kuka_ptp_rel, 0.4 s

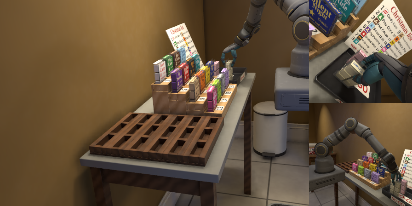R joints 42 45 -23 93 77 43 -106, 397 -387 882, 2 -2 -100, 99 -14 2, 19, tips 12 24 104, 18 56 105, 3 56 105. Torso joints 572. Base. Camera 177 1244 1259, 35 -88 -32, -94 -34 -10

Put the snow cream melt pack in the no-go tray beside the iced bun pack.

PTP_REL {A1 0.07, A2 0.06, A3 0.06, A4 0.02, A5 0.09, A6 -0.03, A7 -0.14}
GRIP(4.0)
SET_thumb({thumb_x -0.2, thumb_y -1.4, thumb_z 0.8})
